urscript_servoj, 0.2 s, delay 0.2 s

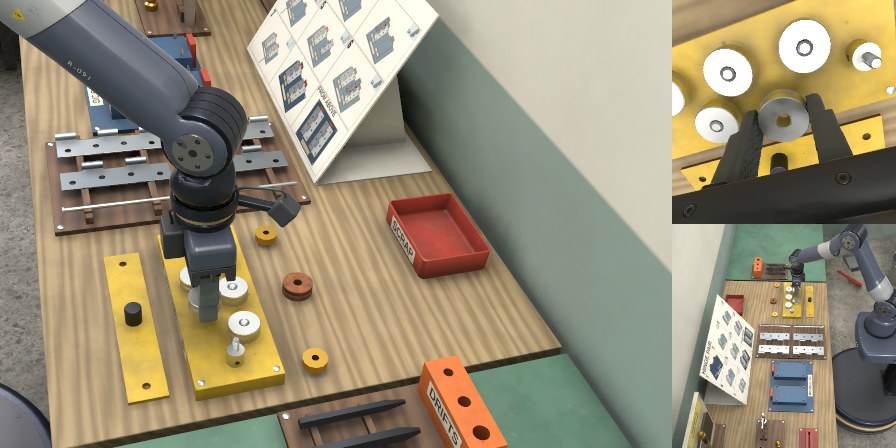R joints 28 44 81 0 55 -27, 491 -233 58, -1 0 -100, -2 -100 0, 37. Torso joints 464. Base. Camera 367 -879 719, 30 71 -64, 95 -31 10
servoj([0.4939, 0.7729, 1.4137, -0.0045, 0.9578, -0.4705])
rq_move(169)
set_torso([0.464])
set_base([0.000, 0.000, 0.0000])

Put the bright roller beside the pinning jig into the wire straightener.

servoj([0.4913, 0.7746, 1.4168, -0.0044, 0.9531, -0.4680])
rq_move(191)
set_base([0.000, 0.000, 0.0001])
